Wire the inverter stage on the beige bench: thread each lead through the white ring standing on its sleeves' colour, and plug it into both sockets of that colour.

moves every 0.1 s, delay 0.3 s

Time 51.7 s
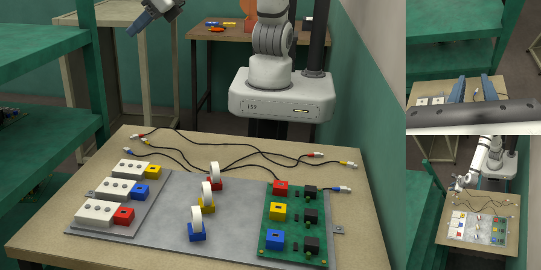C527 R461548477428567518524500597030e546473542

R500521500e500521500
R500520500e500521500
R500520500e500521501
R500521500e500522500
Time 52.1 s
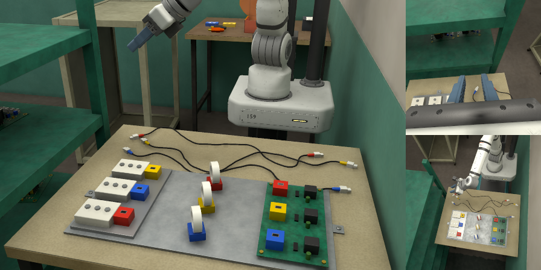C527 R461557477428567518523500597030e546482542

R500521501e500522500
R500522500e500522500
R500522500e500522500
R500523500e500522500
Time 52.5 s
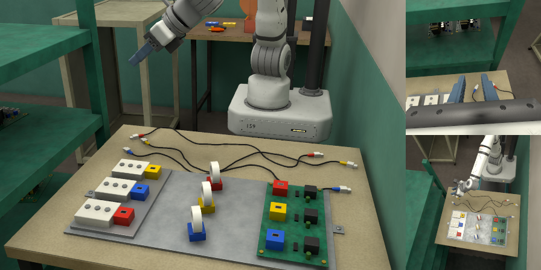C527 R461566477428567518523500597030e546491542

R500521500e500522500
R500522500e500522500
R500521500e500522500
R500522500e500522500
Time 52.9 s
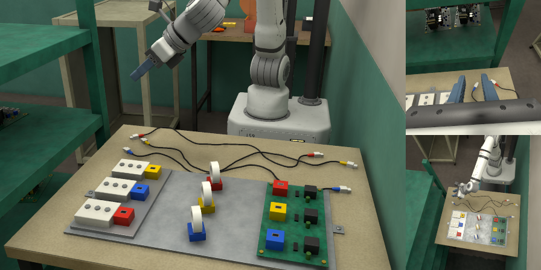C527 R461576477428567518523500597030e546502542

R500521500e500522500
R500522500e500522500
R500521500e500522501
R500522501e500522500
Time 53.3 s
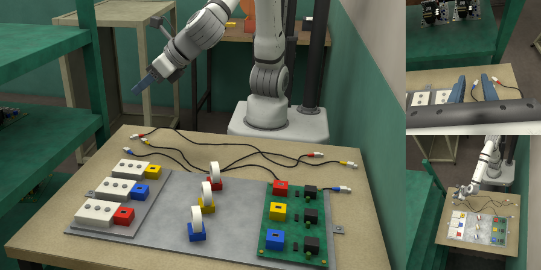C527 R461584477428567518523500597030e546509542

R500522501e500522500
R500521500e500522500
R500521500e500522500
R501521500e500522500
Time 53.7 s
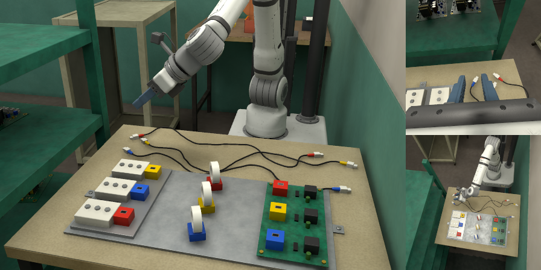C527 R461594477428567518524500597030e546521542

R500521500e500522500
R500519500e501522501
R500515500e501520502
R500510500e501514501
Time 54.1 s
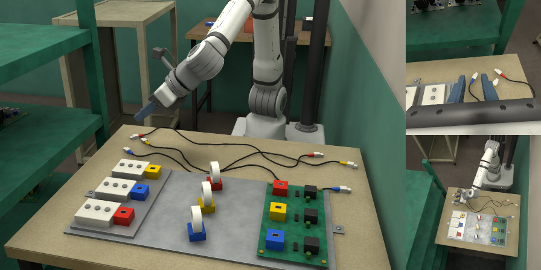C527 R461602477428567518524500597030e546528542

R500505500e500507500
hold
hold
R506497500500495500500
